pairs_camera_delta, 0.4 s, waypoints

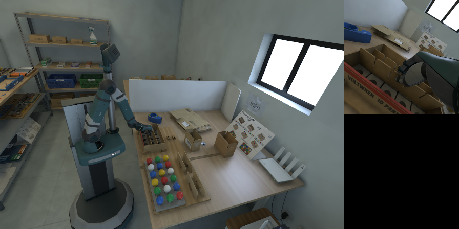R -213 166 1460, -3 68 74, 92 -28 29, 0, tips 16 40 124, 24 54 125, 7 52 125. Base. Camera 1761, 10 -86 -51

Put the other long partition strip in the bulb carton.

position x=+0 y=+2 z=+1 rotation rx=-0.5 ry=-0.4 rz=+0.5 thumb thumb_x=+1 thumb_y=+15 thumb_z=-6 index index_x=-1 index_y=-8 index_z=-2 middle middle_x=-2 middle_y=-9 middle_z=-5 | base forward=+0 left=+0 turn_left=+0.0
